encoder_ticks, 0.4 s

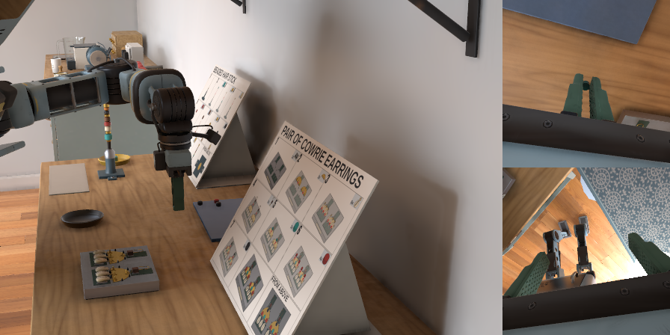R joints 149 52 -76 134 -50 102 -90, 290 -198 252, 0 0 -100, 0 -100 0, 110. L joints 130 61 -100 113 -86 88 -101, 468 312 69, 0 1 -100, 47 -89 -1, 11. Torso joints 377. Base. Camera 983 -1059 530, -24 94 -26, 97 25 -2
3747,2635,1182,3578,1484,3205,1019,110,3531,2747,908,3335,1074,3049,897,11,377,0,0,2048

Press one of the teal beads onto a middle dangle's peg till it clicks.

3749,2635,1183,3577,1486,3206,1019,110,3533,2600,913,3421,1090,3019,1134,0,376,0,0,2048
